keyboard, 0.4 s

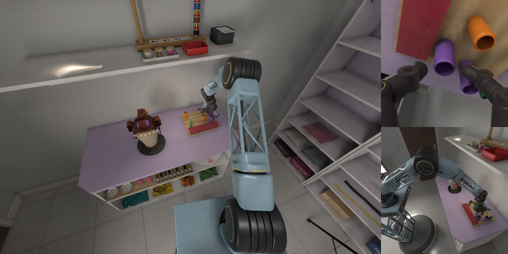R 179 848 901, 20 97 17, -65 0 76, 50, tips 0 -37 176, 30 125 157, 0 36 178, -30 123 158. Base. Camera 938, 0 74 67, 100 0 0

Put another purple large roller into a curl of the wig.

> f11 x1
